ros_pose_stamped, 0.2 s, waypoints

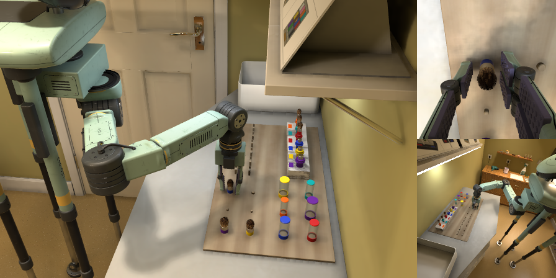R 625 -72 34, 0 0 -100, 100 2 0, 34. Base. Camera 735 -1012 868, -15 81 -57, 99 16 -3
pose: {position: {x: 0.6248, y: -0.0720, z: 0.0345}, orientation: {x: -0.699, y: -0.715, z: 0.001, w: 0.001}}
gripper: {position: 0.0341}
base: {forward: 0.0000, left: 0.0000, turn_left: 0.000}

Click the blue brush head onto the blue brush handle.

pose: {position: {x: 0.6248, y: -0.0720, z: 0.0325}, orientation: {x: -0.699, y: -0.715, z: 0.000, w: 0.000}}
gripper: {position: 0.0102}
